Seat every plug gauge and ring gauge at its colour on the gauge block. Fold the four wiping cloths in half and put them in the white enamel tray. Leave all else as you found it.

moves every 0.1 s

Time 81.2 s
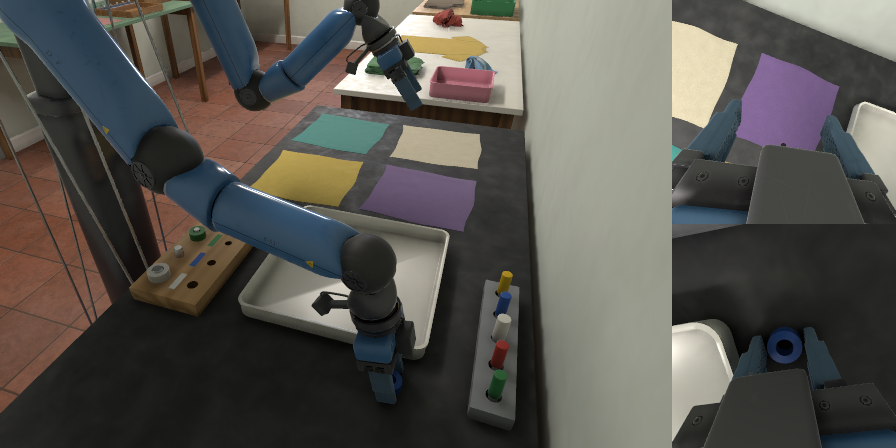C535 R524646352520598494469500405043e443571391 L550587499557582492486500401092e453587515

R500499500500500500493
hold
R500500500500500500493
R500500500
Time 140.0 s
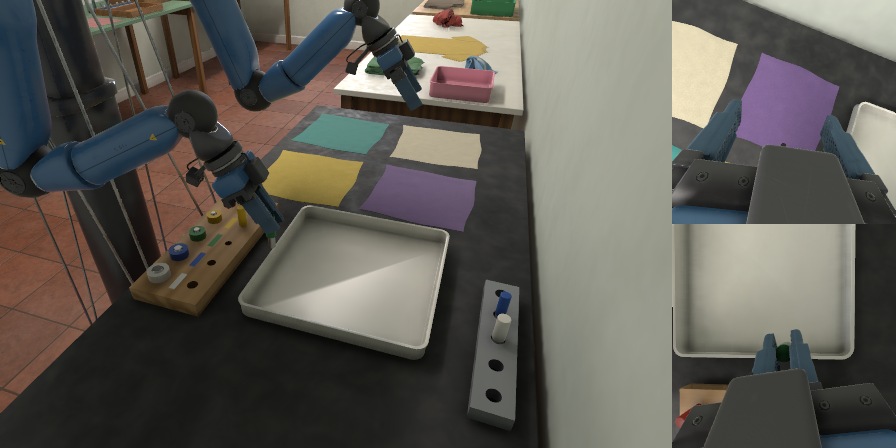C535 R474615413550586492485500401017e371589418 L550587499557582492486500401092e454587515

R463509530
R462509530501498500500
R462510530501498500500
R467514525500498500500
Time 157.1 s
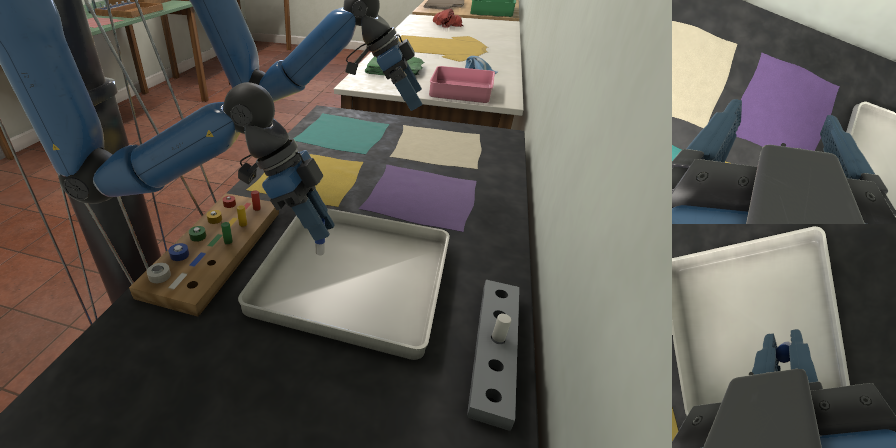C535 R496610401548586484469500405017e398591417 L550587499557582492486500401092e453587515

R456509511
R457509511
R456509511
R456509511
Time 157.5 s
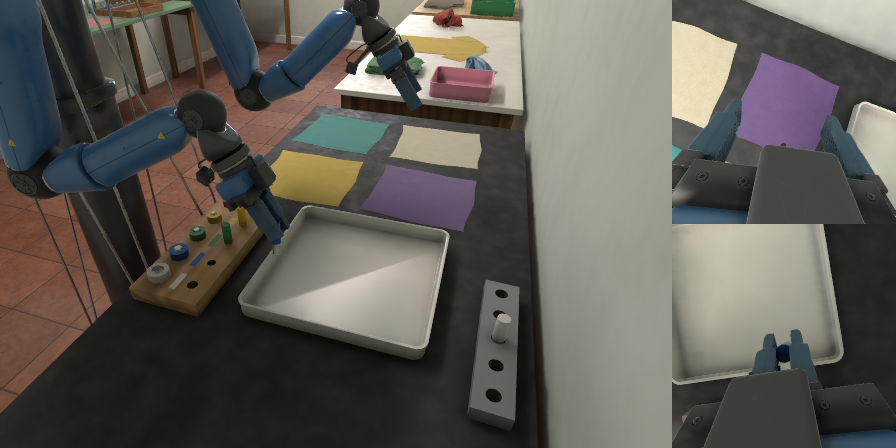C535 R476614405548587484469500405017e376590418 L550587499557582492486500401092e453587515

R456509510
R456509510
R455510511
R456511512
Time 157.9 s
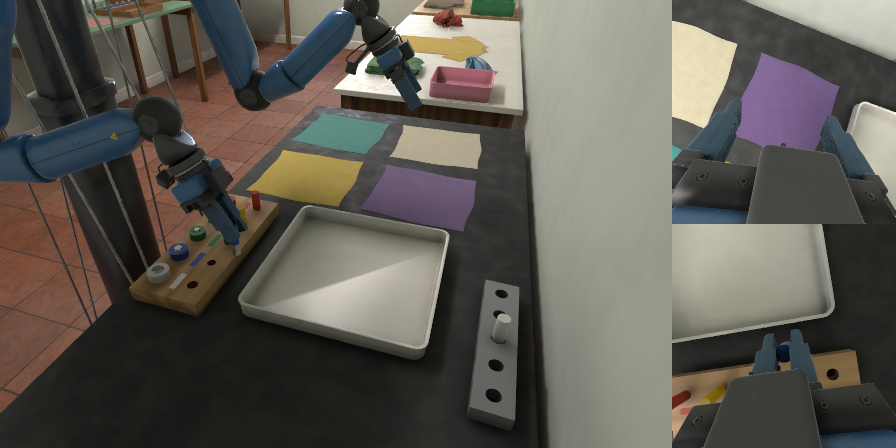C535 R456619410548587484469500405017e353583416 L549587499557582492486500401092e453587515

R464514511
R473517510
R481516508
R487513506
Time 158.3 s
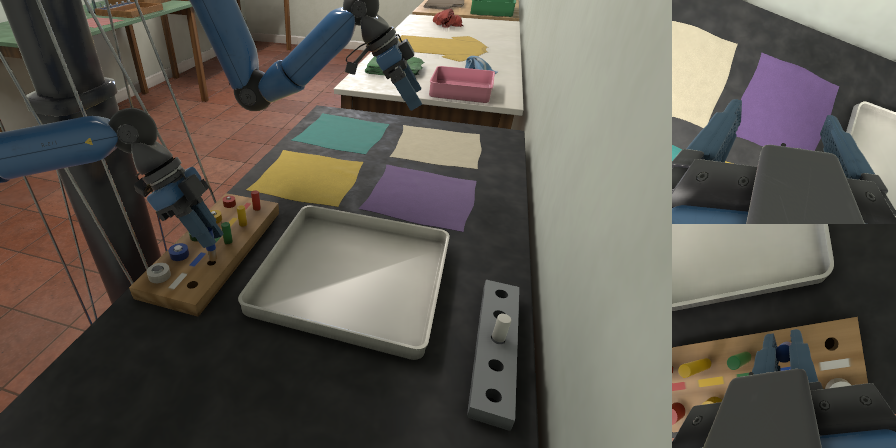C535 R445625414548586484469500405017e340575406 L549587499557582492486500401092e453587515

R494507504
R498502502
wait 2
R500500500
hold
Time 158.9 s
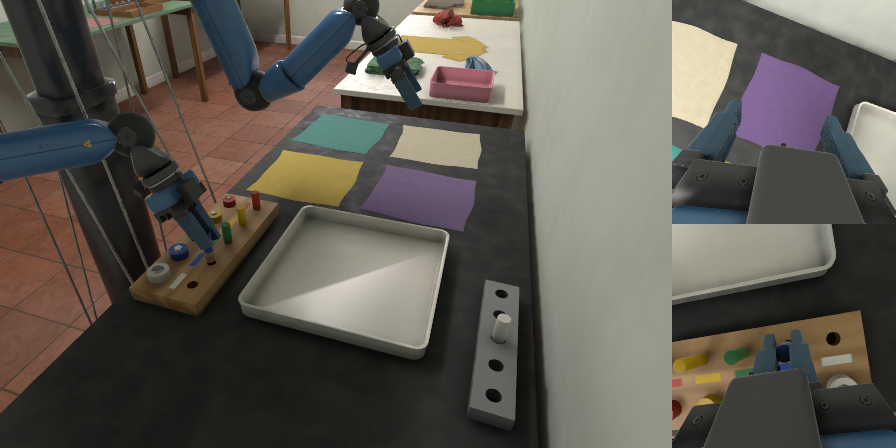C535 R444627415547587484469500405017e339573403 L549587499557582492486500401092e453587515

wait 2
R500500500
R500501500
R500502500
R500502500
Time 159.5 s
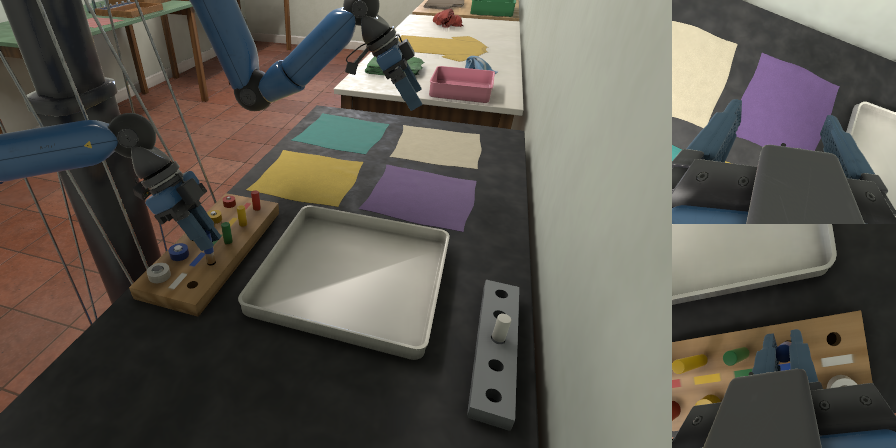C535 R444627415547587484469500405017e339574403 L549587499557582492486500401092e453587515

R500502500
hold
R500501501
R500502501
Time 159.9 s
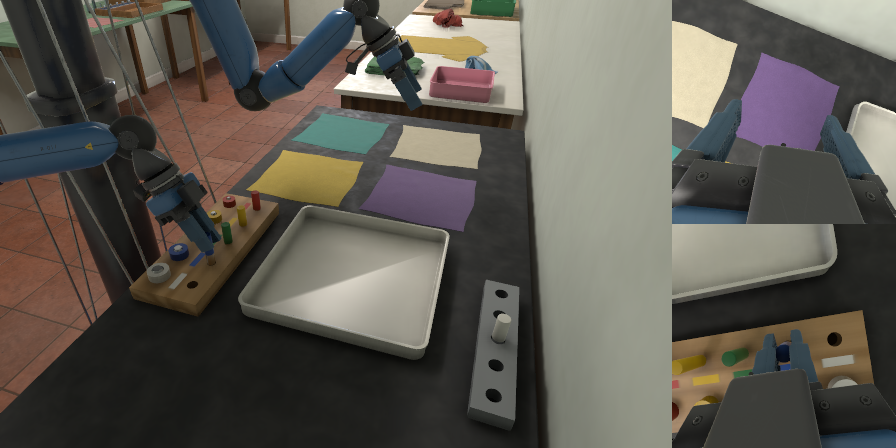C535 R444628415547587484469500405017e339574403 L549587499557582492486500401092e453587515

R500502500
R500502500
R499502500
R499503500
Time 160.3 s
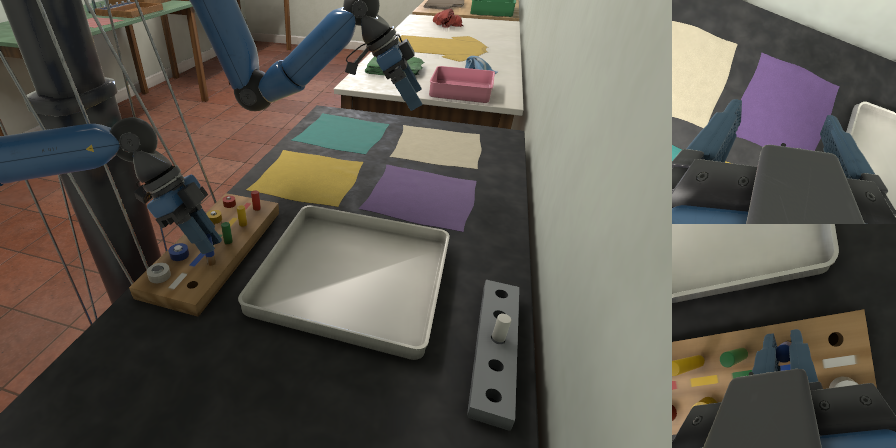C535 R444629415547587484469500405017e339574403 L549587499557582492486500401092e453587515

R500504500
R500505500
R500504500
R500504500
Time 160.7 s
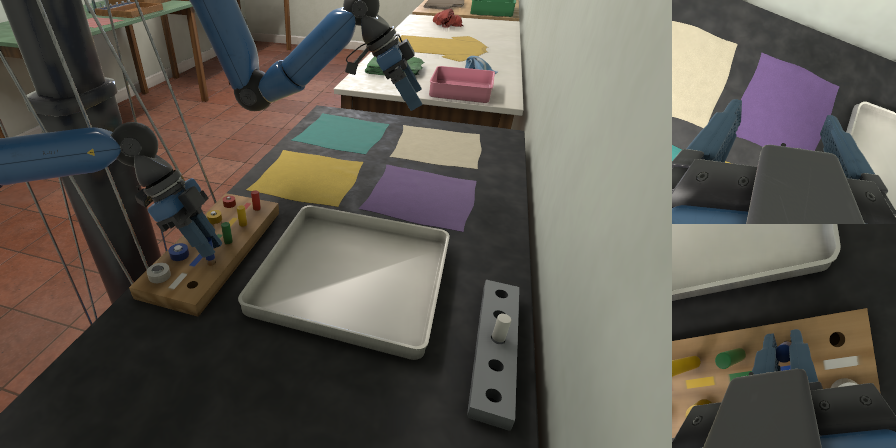C535 R444631415547587484469500405017e340574403 L549587499557582492486500401092e453587515

R500504500
R500504500
R500503500
R500502500
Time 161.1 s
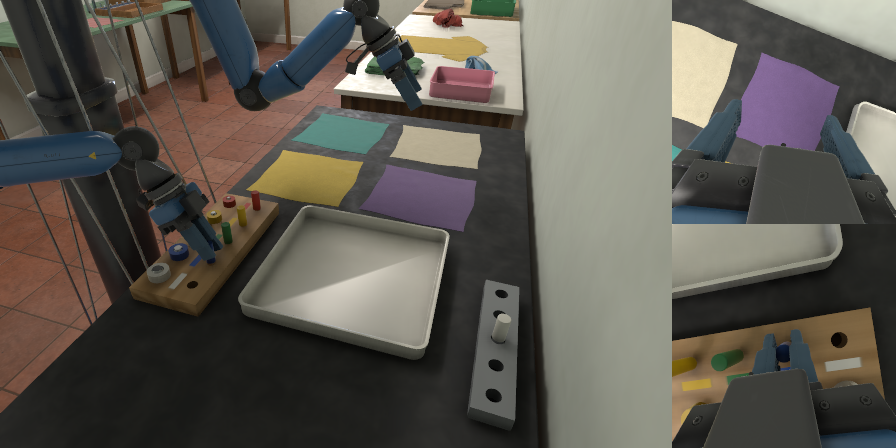C535 R444633415548587484469500405017e340574403 L549587499557582492486500401092e453587515

hold
hold
R499501500500500500517
hold
hold
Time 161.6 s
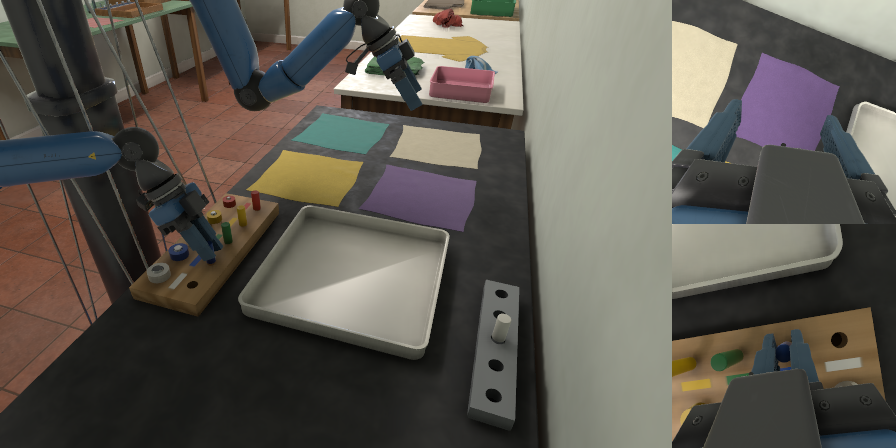C535 R444634415548586484469500405025e340574403 L549587499557582492486500401092e453587515

hold
hold
hold
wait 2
R500489500
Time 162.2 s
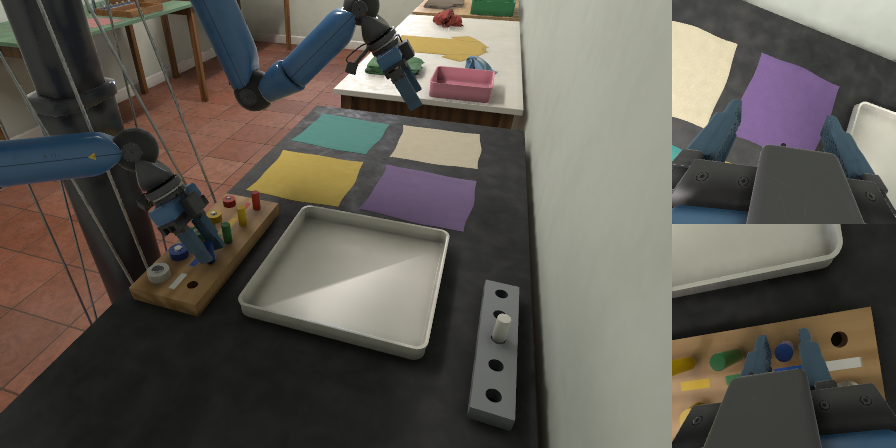C535 R444633415548587484469500405034e340574403 L549587499557582492486500401092e453587515

R500477500
R505471497
R513471492
R525476486
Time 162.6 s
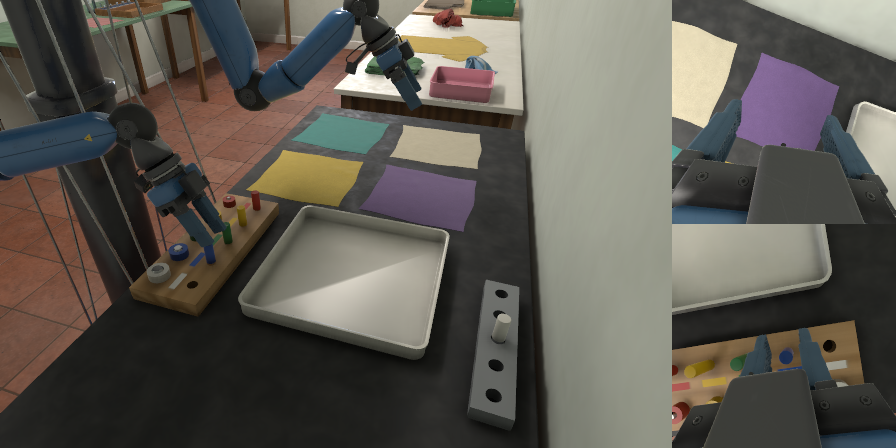C535 R448621412548587484469500405034e340575408 L549587499557582492486500401092e453587515

R534482480
R539485478
R540486479
R541487481
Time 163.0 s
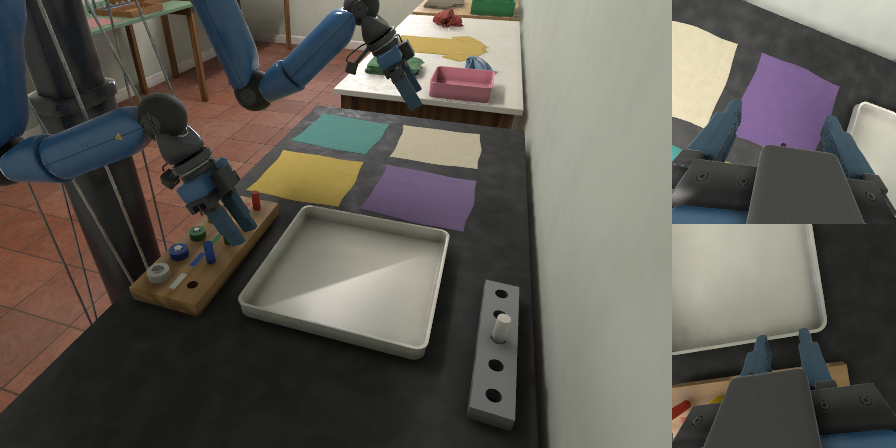C535 R466614403548587484469500405034e358585421 L550587499557582492486500401092e453587515

R541488483
R542488485
R542488486
R543488487500500500500
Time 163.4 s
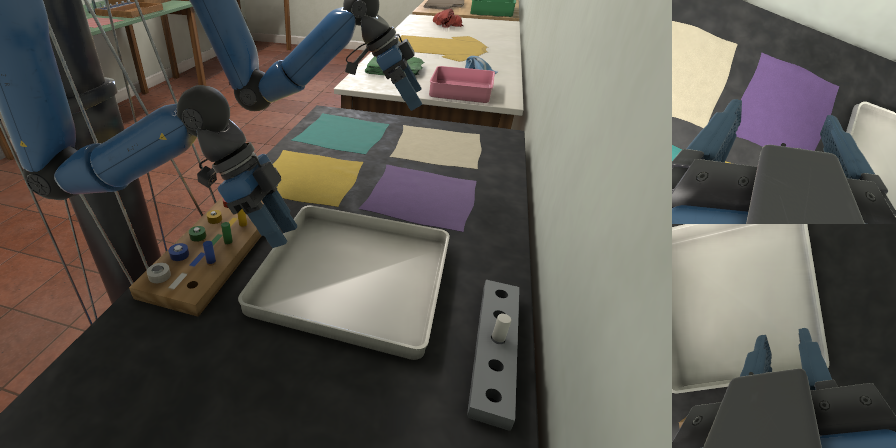C535 R484609397547587484469500405034e382591419 L549587499557582492486500401092e453587515

R543488487
R542488486
R542488486
R543488486
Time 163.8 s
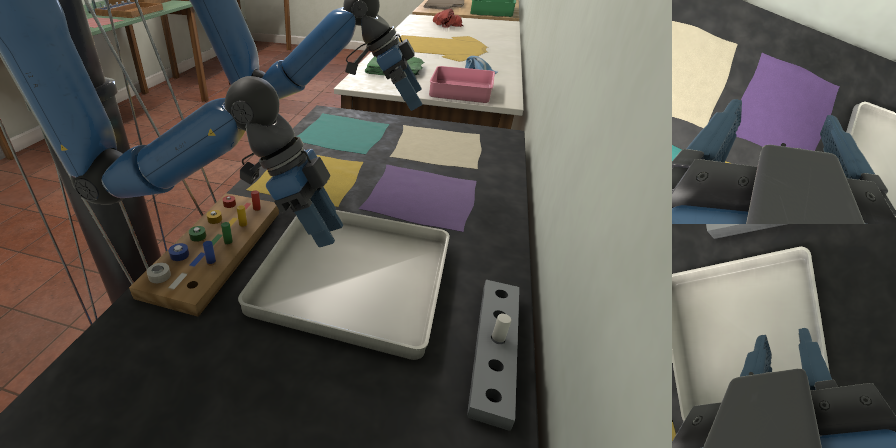C535 R504604391547587485469500405034e404591415 L549587499557582492486500401092e453587515

R542488486500500500503
R542488487
R542488487
R542487486
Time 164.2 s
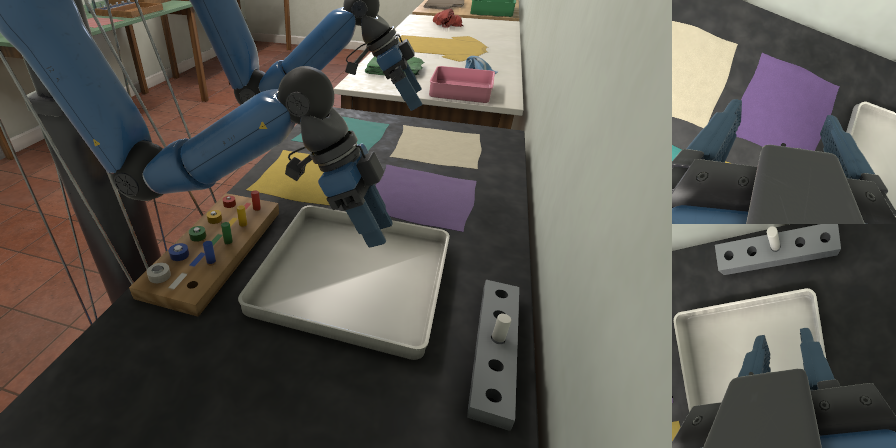C535 R523599385547587485469500405037e424586410 L549587499557582492486500401092e453587515

R542487486
R542488486
R542488487
R542488487
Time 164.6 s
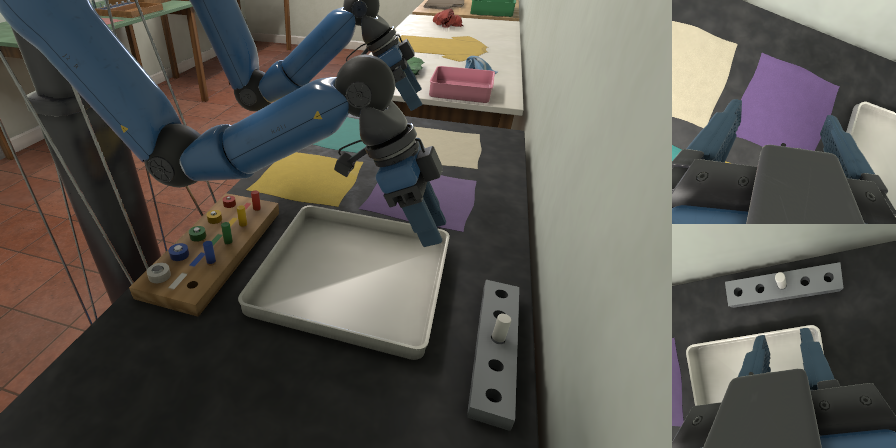C535 R542594379547587485469500405037e441576405 L549587499557582492486500401092e453587515

R542488486500500499500
R539489487
R534490489
R526492492
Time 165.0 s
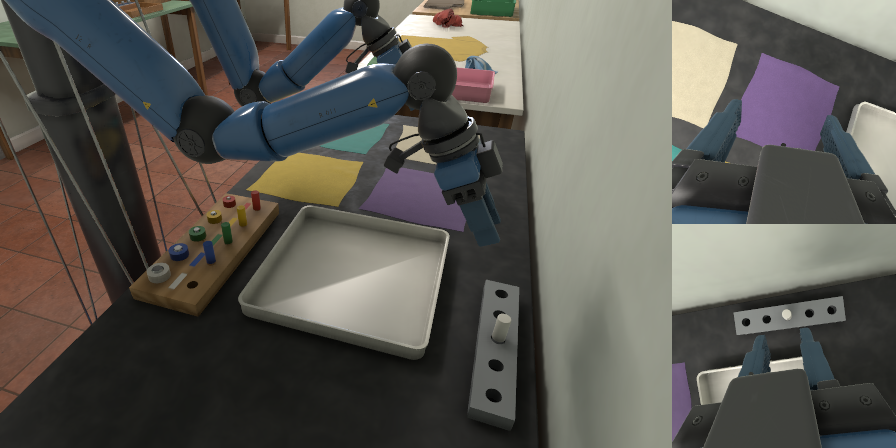C535 R558589373547587485469500405037e456564401 L550587499557582492486500401092e453587515

R518494495
R509497497
hold
hold
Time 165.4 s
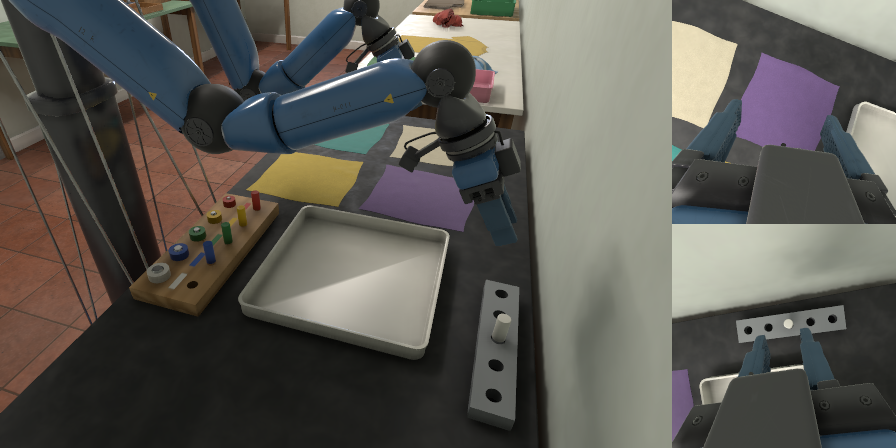C535 R562588372547587485469500405037e459559400 L549587499557582492486500401092e453587515

hold
L500500500
R500503500e500503500 L500503500e500503500
R500509500e500509500 L500509500e500509500
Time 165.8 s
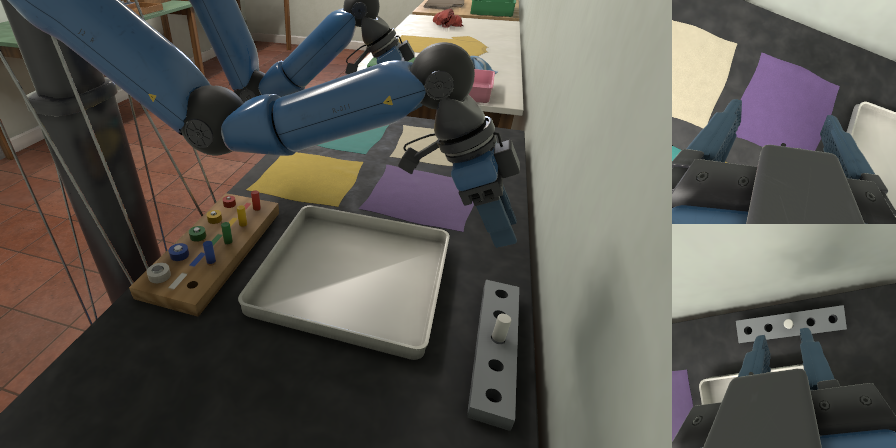C535 R562590372548587485469500405037e459560400 L550588499557582492486500401092e453588515

R500515500e500516500 L500515500e500516500
R500520500e500520500 L500520500e500520500
R500524500e499522500 L500524500e498521500
R500525501e499522500 L500525500e497521501
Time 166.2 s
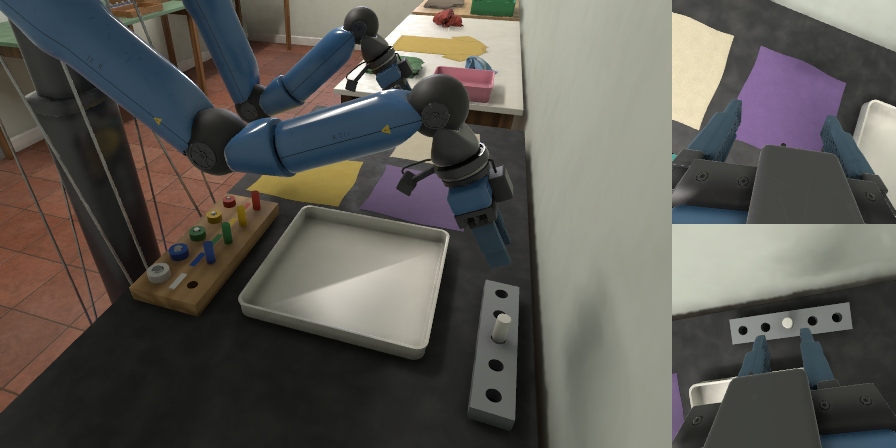C535 R562599372547587485469500405037e459568400 L550598499557582492486500401092e453596515

R499523501e499521500 L499522500e498521500
R499520500e500520500 L499520501e500520500
R500518500e500519499 L500518500e501520500
R500518500e500520500 L500518500e501520500
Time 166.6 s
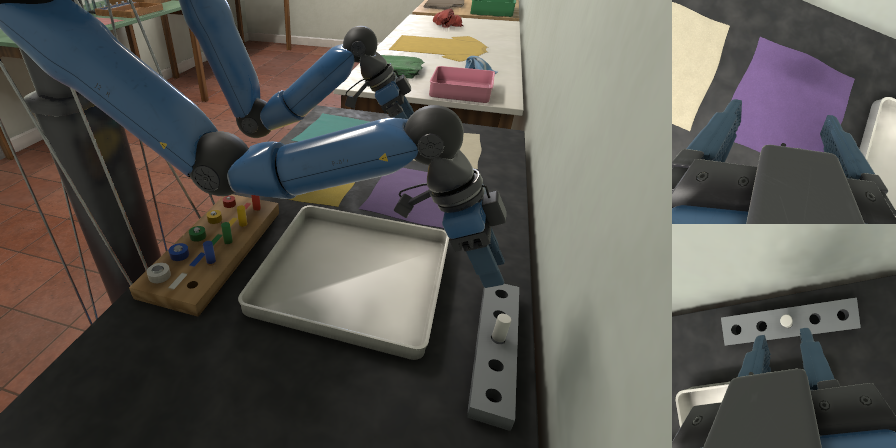C535 R562609372547587485469500405037e459577400 L550607499557582492486500401092e452605515

R500519500e500520500 L500519500e501520500
R500520500e500520500 L500519500e500520500
R500519500e500520500 L500519500e500520500
R499519500e500520500 L500520500e500520500
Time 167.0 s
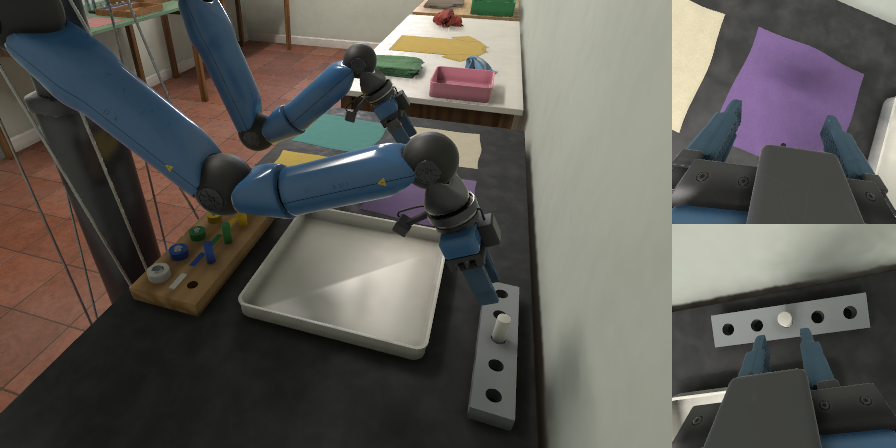C535 R562618372547587485469500405037e459586400 L550616499557582492486500401092e453614515

R499519500e500520500 L499520500e500520500
R500519500e500520500 L499519500e500520500
R500519500e500520500 L500519500e501520500
R500517500e501519500 L500516500e502519500
